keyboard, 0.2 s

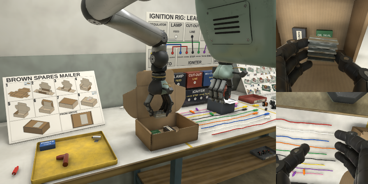R 369 238 814, 0 100 -1, -83 0 -56, 45, tips 0 -32 145, 23 31 147, 0 31 147, -23 31 147. L 85 300 805, -1 100 0, -92 -1 -38, 43, tips 0 30 145, 23 -30 147, 0 -31 147, -23 -24 146. Base. Camera 416, 0 25 97, 100 1 0

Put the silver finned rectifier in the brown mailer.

R> x1 L> d40 f11 w23 x15
